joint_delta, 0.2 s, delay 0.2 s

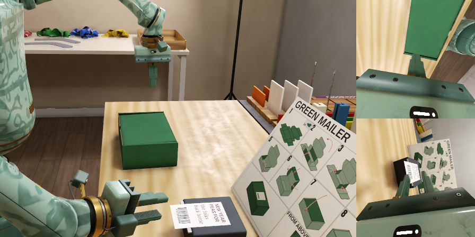R joints 71 86 -118 92 -110 -46 126, 450 -461 119, 86 43 -27, 30 0 95, 31. L joints 111 17 -118 86 129 -78 -6, 514 76 202, 3 -3 -100, -100 0 -3, 0. Torso joints 359. Base. Camera 357 -1014 542, 20 90 -39, 98 -20 4

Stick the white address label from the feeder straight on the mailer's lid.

R409349496246533218666497 L500500500499500500500500 B500500500
